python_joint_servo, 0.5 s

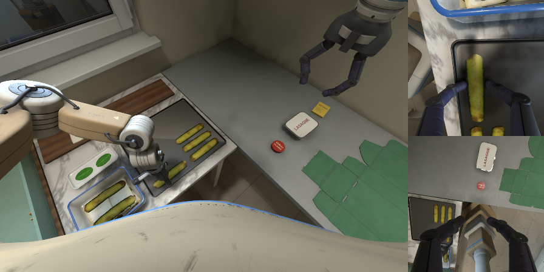R joints 140 29 -127 104 -71 38 -69, 380 -271 389, 0 0 -100, -69 -73 0, 41, tips 0 -29 146, 0 28 147. L joints 70 17 -116 104 -62 -27 35, 260 156 19, 1 -1 -100, 77 64 0, 36, tips 0 27 146, 0 -26 146. Torso joints 590. Base. Head 0 60. Camera 83 -1 663, 50 0 -87, 0 -100 0
right.servo_j([2.438, 0.514, -2.209, 1.820, -1.246, 0.667, -1.207])
right.gripper.move(0.041)
right.move_thumb(0.000, -0.029, 0.146)
right.move_index(0.000, 0.028, 0.147)
left.servo_j([1.217, 0.296, -2.022, 1.814, -1.083, -0.477, 0.606])
left.gripper.move(0.036)
left.move_thumb(0.000, 0.027, 0.146)
left.move_index(0.000, -0.026, 0.146)
torso.move(0.590)
base.move(0.000, 0.000, 0.000)
head.move(-0.001, 1.049)

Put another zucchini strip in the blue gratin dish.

right.move_index(0.000, 0.029, 0.147)
left.servo_j([1.215, 0.294, -2.023, 1.810, -1.082, -0.478, 0.605])
left.gripper.move(0.021)
left.move_thumb(0.000, 0.019, 0.146)
left.move_index(0.000, -0.019, 0.146)
head.move(-0.001, 1.047)
